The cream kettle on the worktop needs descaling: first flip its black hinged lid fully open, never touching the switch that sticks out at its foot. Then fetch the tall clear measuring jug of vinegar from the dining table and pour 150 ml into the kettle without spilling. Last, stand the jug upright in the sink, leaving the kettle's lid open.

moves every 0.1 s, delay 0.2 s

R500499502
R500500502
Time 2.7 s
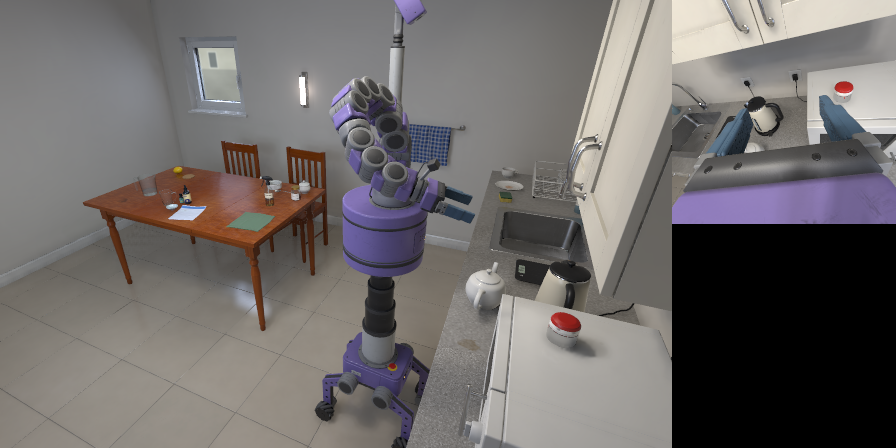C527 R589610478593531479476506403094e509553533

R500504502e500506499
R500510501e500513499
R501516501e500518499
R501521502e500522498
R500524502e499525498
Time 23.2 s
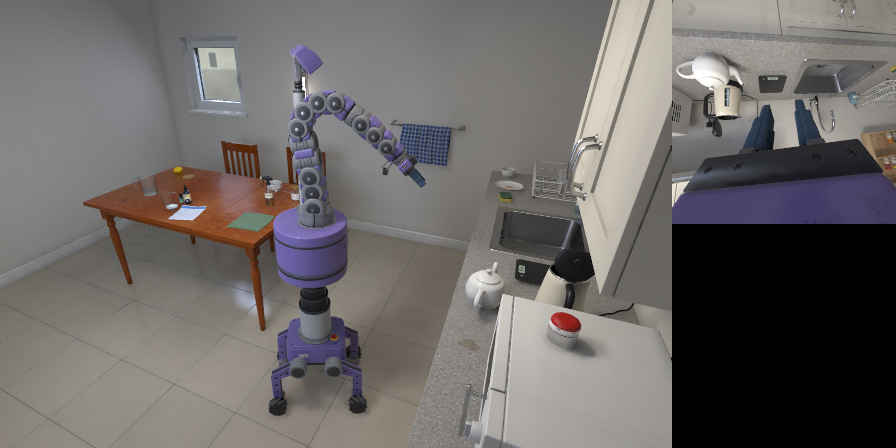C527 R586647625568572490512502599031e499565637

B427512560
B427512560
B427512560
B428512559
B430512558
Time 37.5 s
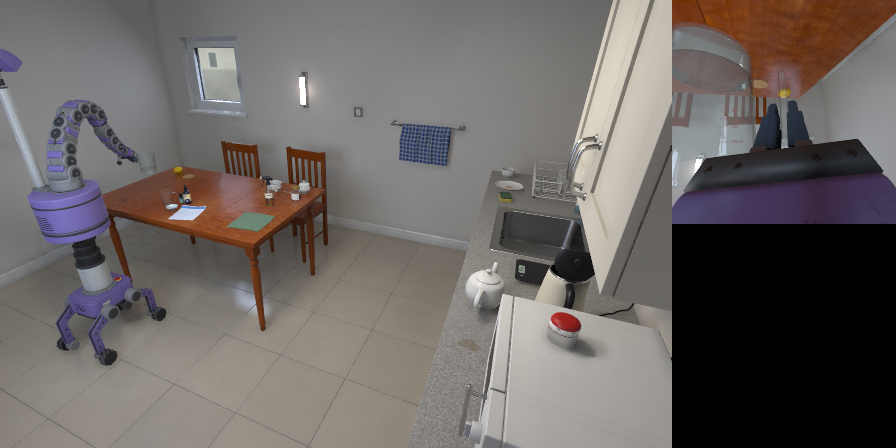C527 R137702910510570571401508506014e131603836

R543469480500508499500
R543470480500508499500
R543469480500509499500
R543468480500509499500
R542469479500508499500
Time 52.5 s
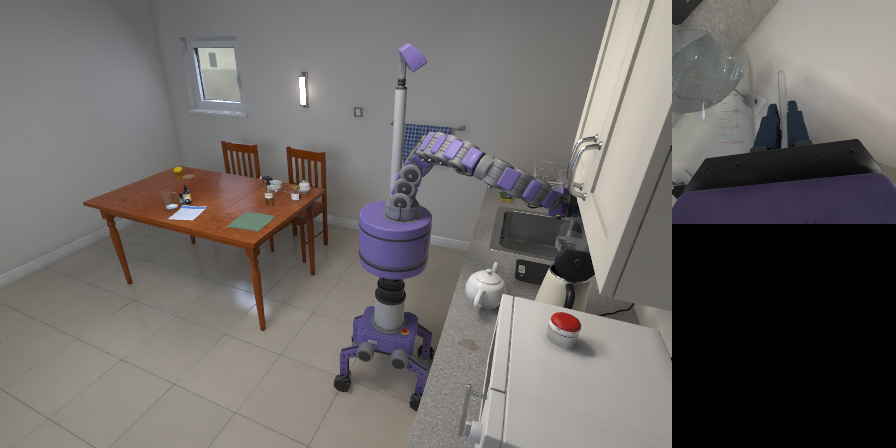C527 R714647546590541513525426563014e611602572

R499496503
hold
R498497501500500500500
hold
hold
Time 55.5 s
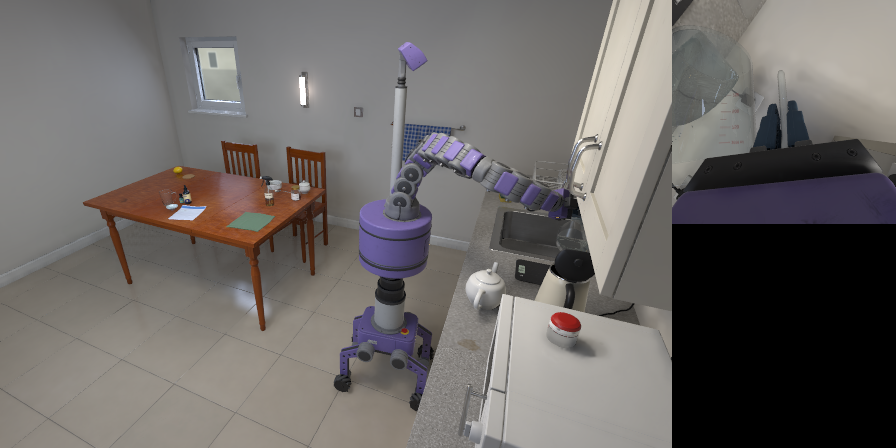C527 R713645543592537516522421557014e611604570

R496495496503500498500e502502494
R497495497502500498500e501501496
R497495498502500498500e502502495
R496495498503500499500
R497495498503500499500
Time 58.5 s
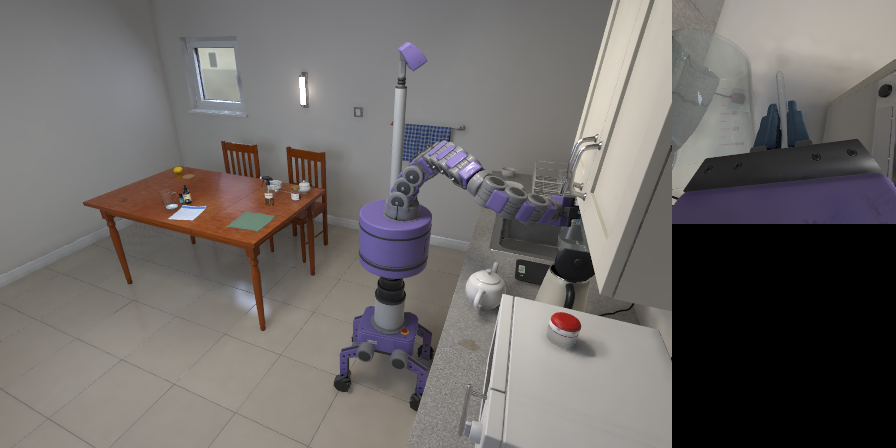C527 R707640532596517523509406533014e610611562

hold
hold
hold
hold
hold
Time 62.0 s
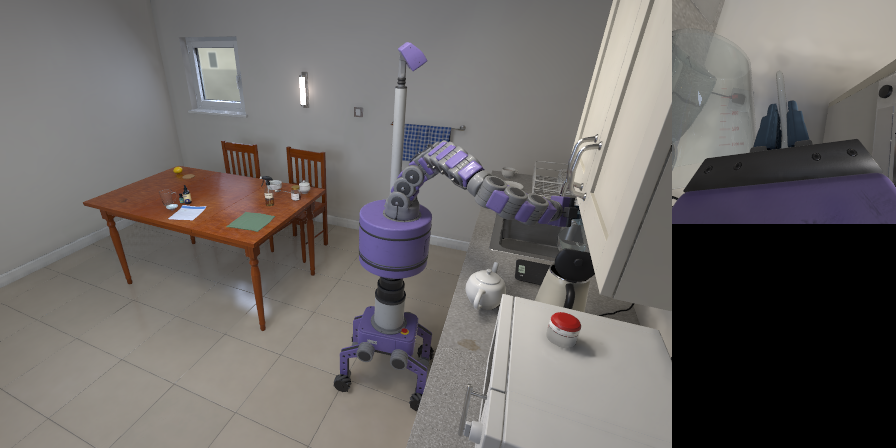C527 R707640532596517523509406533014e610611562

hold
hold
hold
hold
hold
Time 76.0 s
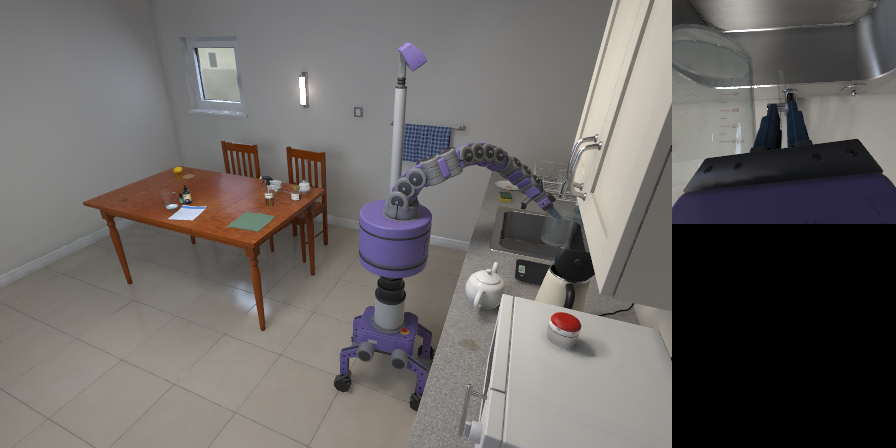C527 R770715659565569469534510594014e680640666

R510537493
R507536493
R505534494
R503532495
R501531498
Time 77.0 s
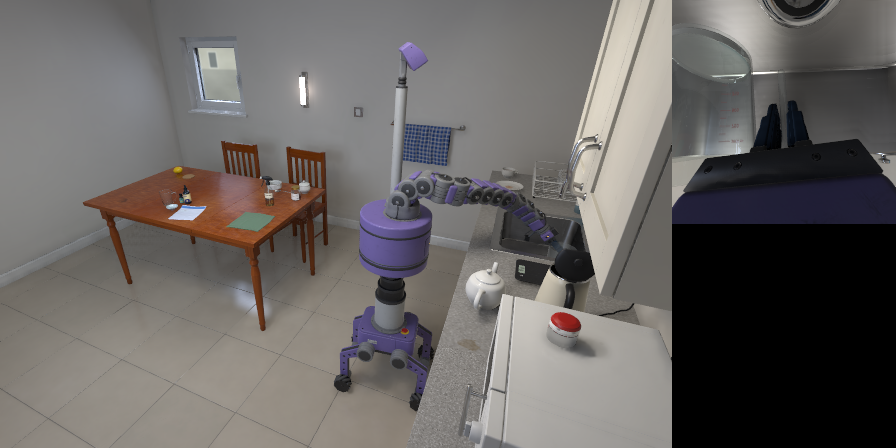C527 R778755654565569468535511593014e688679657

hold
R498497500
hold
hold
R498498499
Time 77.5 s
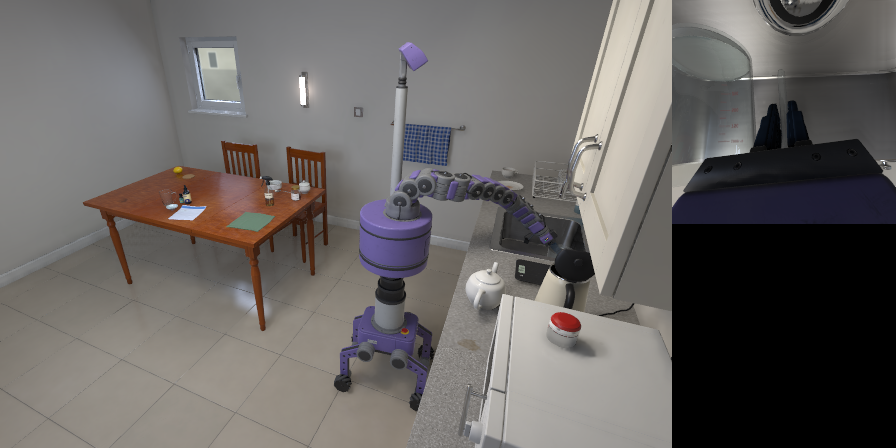C527 R778755654565568467535511593014e690675660

R498501499
R499503499
R499503500e503505504
R498503500
R498503500e503505505
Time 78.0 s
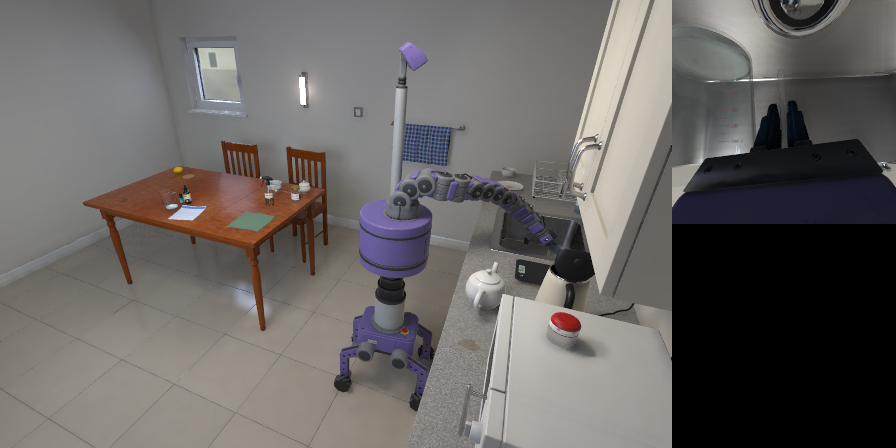C527 R778756653565568467535511593014e690677660

R498504500e503504505
R498497499e500502499
hold
hold
hold
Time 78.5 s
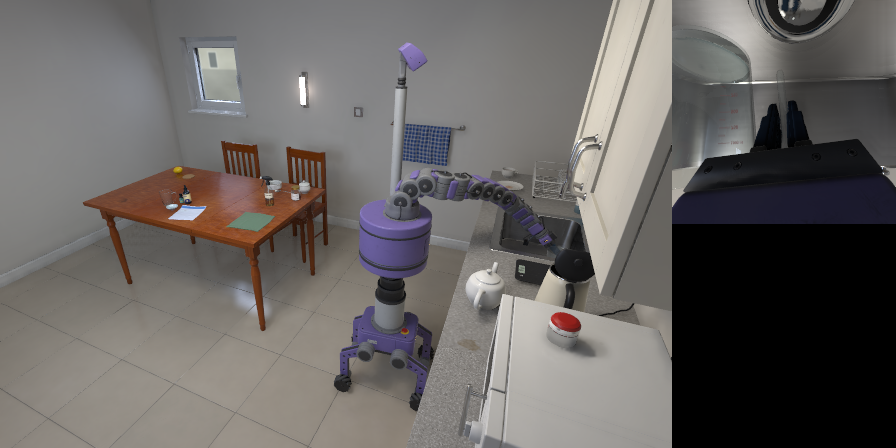C527 R778757654565568467535512593014e690677661

hold
hold
R499498500500500500514
hold
R498498500
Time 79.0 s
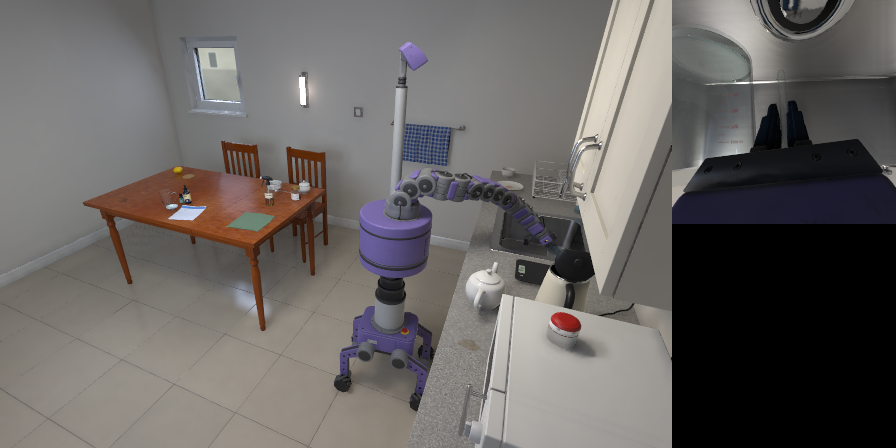C527 R778757653565568467535511593014e690677661

hold
R495494501502501499500
R488486505504503499500
R483480508506505498500
R481477508507505498500
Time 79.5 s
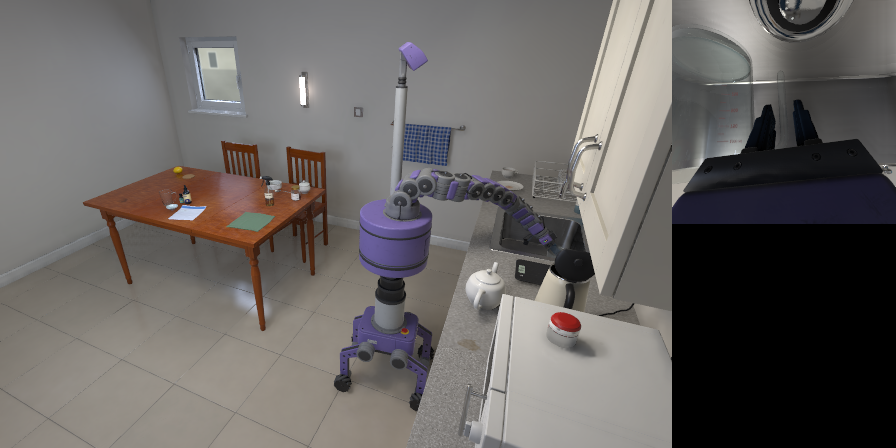C527 R776756654565569468536509593028e689674661

R485471505506504499500
R491460502503503500500
R494453501501502500500
R495449502
R490451504
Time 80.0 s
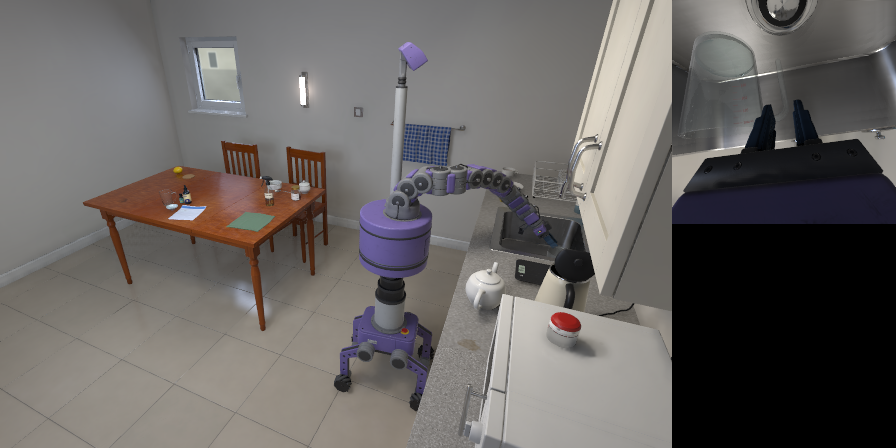C527 R769740658565569470542500591028e684654665

R484452508
R476456510
R471460513
R468463514
R467464515
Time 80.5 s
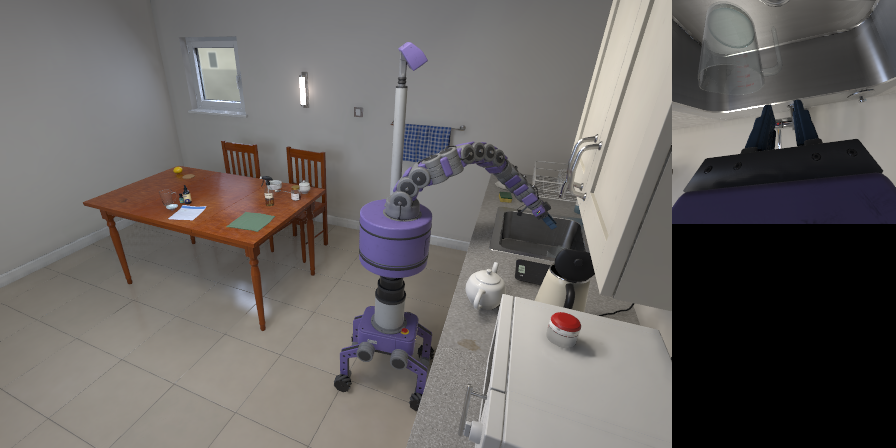C527 R761716661566569470542500591028e673629679

R466465515500501501500
R466466515
R473473512
R486486505
hold
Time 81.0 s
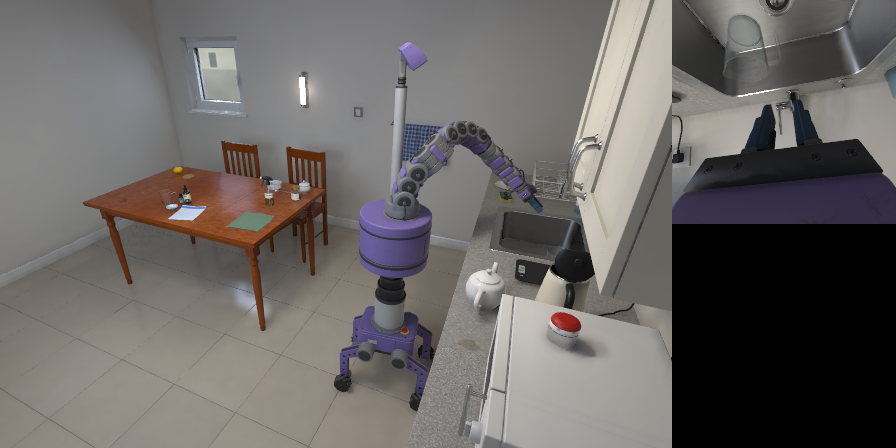C527 R744698669566569470542499591028e657612693

hold
hold
R498498500500500500540
R499498500500500500540
R499498500500500500540
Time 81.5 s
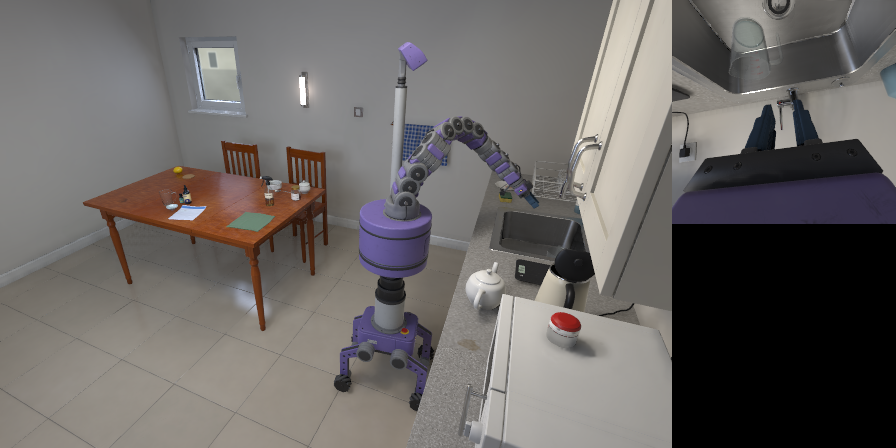C527 R742696670565570469543500590028e657611693

R498498500500500500540
R498498499500500500540
R499498499500500500539
hold
hold
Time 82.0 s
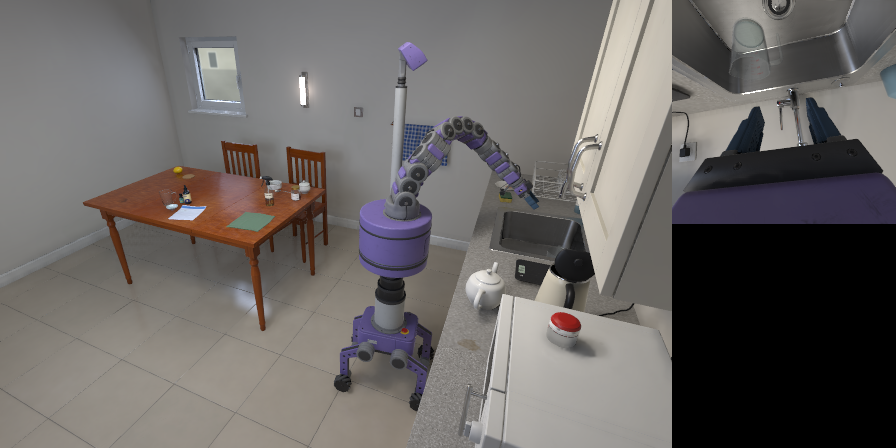C527 R742696670565570469543500590064e657611693

hold
hold
hold
hold
hold
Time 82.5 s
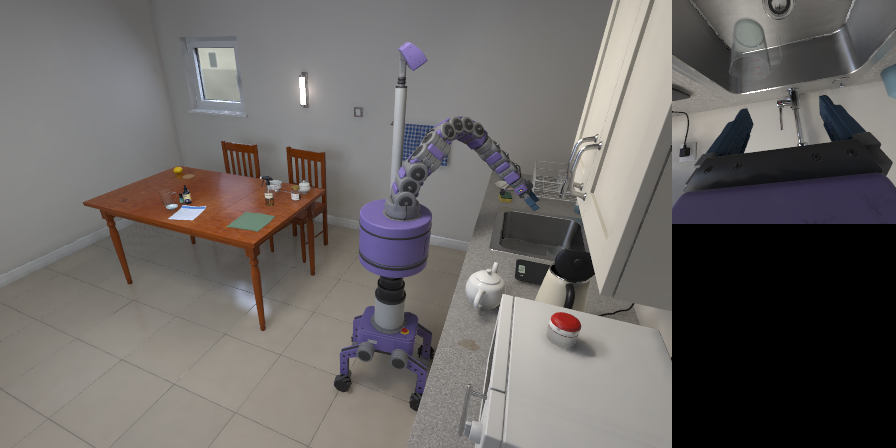C527 R742696670565570469543500590094e657611693

hold
hold
hold
hold
hold
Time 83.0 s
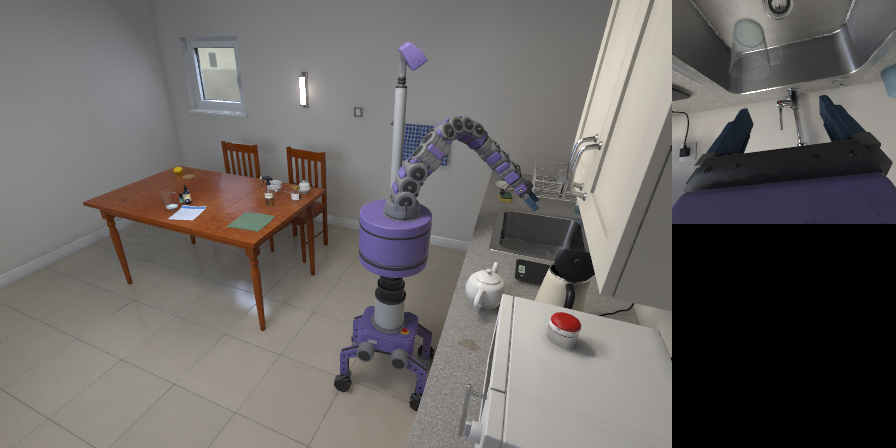C527 R742696670565570469543500590094e657611693

hold
hold
hold
hold
hold
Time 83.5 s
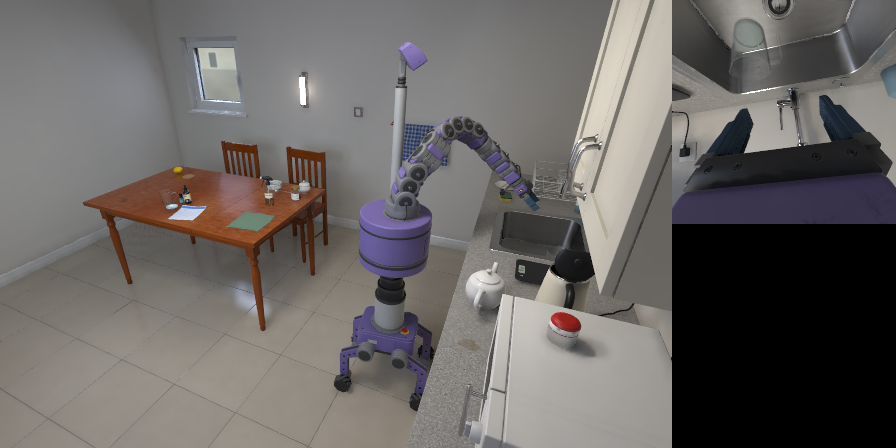C527 R742696670565570469543500590094e657611693

hold
hold
hold
hold
hold
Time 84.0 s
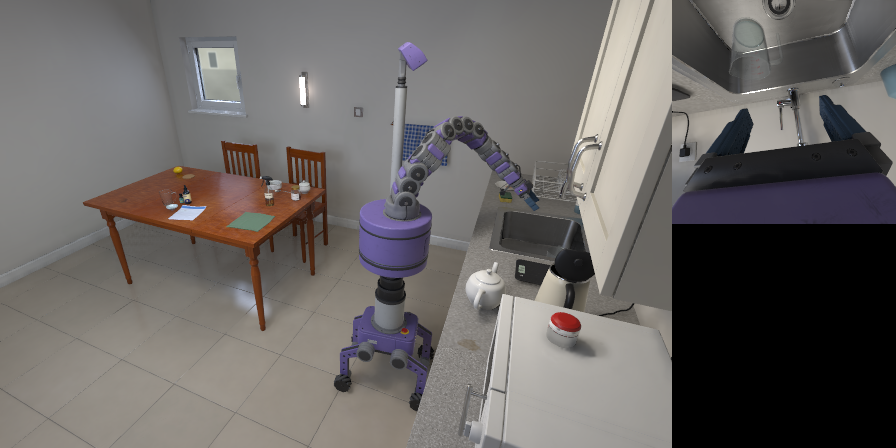C527 R742696670565570469543500590094e657611693

done
